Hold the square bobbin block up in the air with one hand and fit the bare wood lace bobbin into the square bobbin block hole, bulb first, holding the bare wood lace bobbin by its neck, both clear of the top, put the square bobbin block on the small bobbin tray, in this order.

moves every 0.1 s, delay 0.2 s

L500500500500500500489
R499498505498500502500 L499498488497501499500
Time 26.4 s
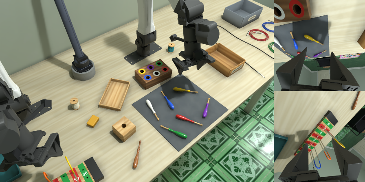C550 R440658318525592469596474499075 L556662411524591466592491539075

R497494512494501505500 L497495470493502498478
R506488521487499505500 L488496451490505499500
R521480529479494502500 L476499433489510500488
R538479539474488499500 L466502420488514502500
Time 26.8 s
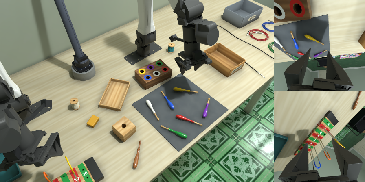C550 R442657319523591466597476501075 L554662408523591464593491537053

R553483545472483496500 L457506414488517503489
R564495549472480496500 L451507413489519504500
R569509550474478497500 L449508413490519505500
R570521549474477499500 L449508415491521504500
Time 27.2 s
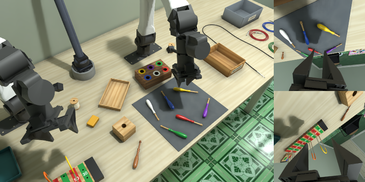C550 R455651335534582453593477528075 L542665388514588456598495521030

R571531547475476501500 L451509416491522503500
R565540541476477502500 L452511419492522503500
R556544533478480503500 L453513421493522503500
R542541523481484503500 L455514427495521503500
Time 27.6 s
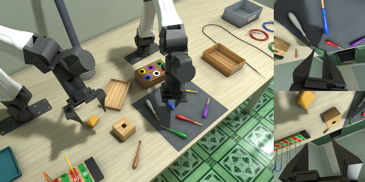C550 R474659353547573450581487557075 L528669366502586450600498502030

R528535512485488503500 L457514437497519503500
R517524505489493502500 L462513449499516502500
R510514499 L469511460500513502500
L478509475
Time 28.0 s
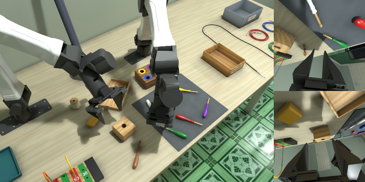C550 R484671361551568448572499570075 L517673346492584446599500485030

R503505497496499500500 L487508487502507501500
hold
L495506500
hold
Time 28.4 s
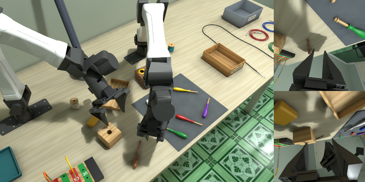C550 R486671360553566447571500570075 L512674340488583446598500479030

R497507499
R491500497495497501500 L493491493498499502500
R481488494491495499500 L490471485491494503500
R470479485490494494500 L481469487488491505500
R463470473490495486500 L471479496487491507500
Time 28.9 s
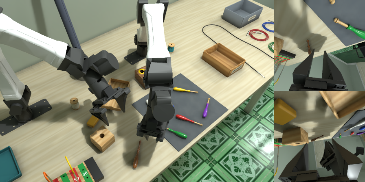C550 R485672360553566446570501571075 L512674340488583446598501479030

R465474465492497484500 L468488503488493506500
R470493463493500488500 L471499511492495505500
R479508472495500495500 L481502507
R489514487 L491499500
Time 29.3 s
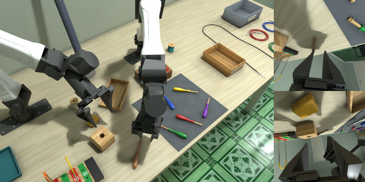C550 R473665352561555442570498571075 L504673342487580441599504484030

R497509496498497501500
hold
hold
R509496498499498497500 L499497495496498500500
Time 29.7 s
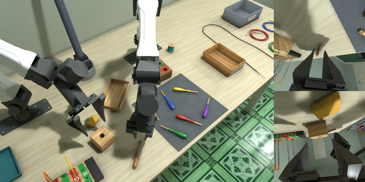C550 R470669348560554441570501572075 L502675343486579441599506485030

R519494494500498496500 L498511493498497499500
R519501492500499497500 L498520493
R513515490500499500500 L498525494499496499500
R508521492499500502500 L497529496
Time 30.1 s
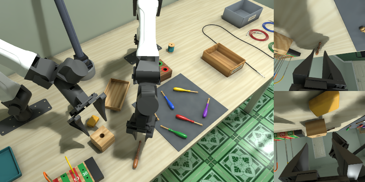C550 R471669347560554441570500572075 L502675341487578438599505486030

R505520494 L497531499
R501520496 L497528499
R498520498499500502500 L497523498
R498517498 L497520497
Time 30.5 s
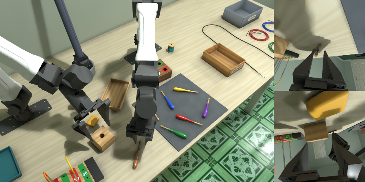C550 R473674346559554440570502571075 L502680340489577438599505488030

R500514499 L498519497
R499513499 L498519499
R497514499499499502500
R496512499
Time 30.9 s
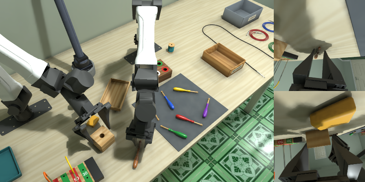C550 R473677345559555440570502571075 L502681339489577437599505488030

hold
hold
R497506499500500501470 L498516500502499499470
hold
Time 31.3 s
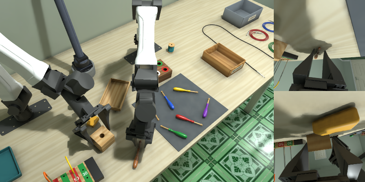C550 R473679345558555440570503571075 L502681339489577437599505488030

hold
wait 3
R501499497500500503500 L494501519508497507500
R506489496500500504500 L489484536514495516500
R514473498499501502500 L485465546518490525500
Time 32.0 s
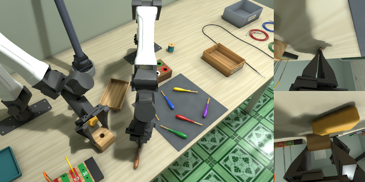C550 R473679345559555440570503571059 L501681339489577437599505488003

R521456502497501499500 L482446552522487532500
R523446513495496496500 L481430551523482537500
R518446524493490496500 L481418545523479538500
R508451535492485497500 L478416542524476539500
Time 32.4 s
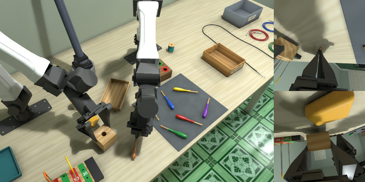C550 R477671346559555440570504572059 L498675349477583449597526499003

R501456540491482498500 L475421546527476539500
R495465542490481500500 L471427549531476539500
R491473543490481500500 L470431549534475539500
R489479544490480501500 L469432548535475538500
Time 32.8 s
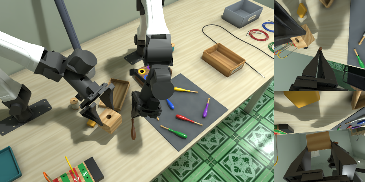C550 R479661358569551449557506582059 L495655357461581457582552525003

R487482545490480500500 L468432547536474537500
R486486546490480499500 L467436548538474536500
R486489546491481498500 L465440548540474535500
R488492544493482496500 L463442547541475534500
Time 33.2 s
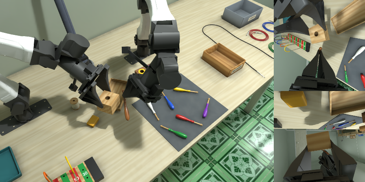C550 R477656373580547462538511592059 L487642368444578471555561557003

R490494539494484495500 L461444545541475533500
R492497529496488495500 L460451546541477531500
R494497520497492495500 L461457544539479529500
R497496511498496495500 L462467541532484526500
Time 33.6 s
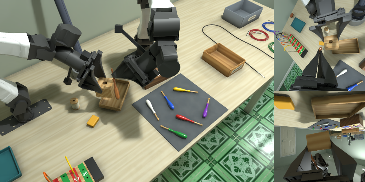C550 R473656387586545476519515597059 L478629379429568481525549584003

L466477538525488522500
R501493500499500495500 L474489532518492516500
L483498524512495511500
L490500514507497508500
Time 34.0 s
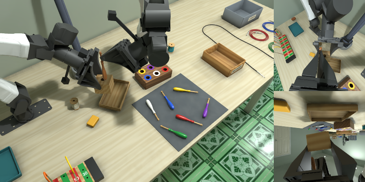C550 R472657390587544479515516598059 L469624391419558489506527596003

hold
hold
L496494503
hold
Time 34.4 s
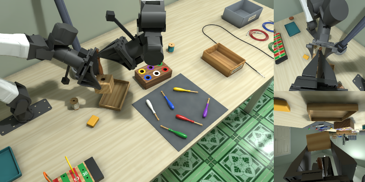C550 R472657390587544479515517598059 L467625394418556491503520598003

L496495504499500502500
L497504504498499498500
L497513503498498494500
L498520504500498493500
L499523502501498493500
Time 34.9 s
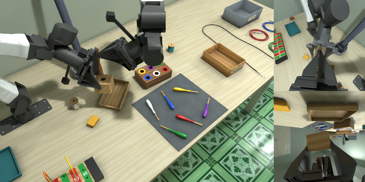C550 R472657390587544479515517598059 L467626394417556491502520598003

L500519501501498494500
hold
hold
hold
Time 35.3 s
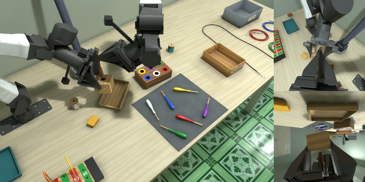C550 R472657390587544479515517598059 L467631394420559491502518598003

L500512497500499497500
L501520494
L504526493500499497500
L506530492499500497500
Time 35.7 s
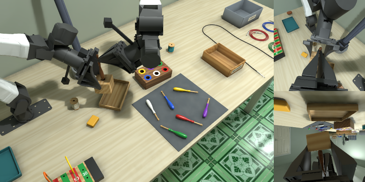C550 R472657390587544479515517598059 L467632394421560490502518598003

L507534492
L507535492499500497500
L507533494500500497500
L506528496
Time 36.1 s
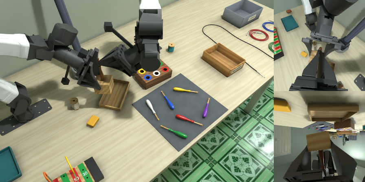C550 R472657390587544479515517597059 L468637393421560491502517598003

hold
L505517497
R503491500 L505516497501499497500
hold
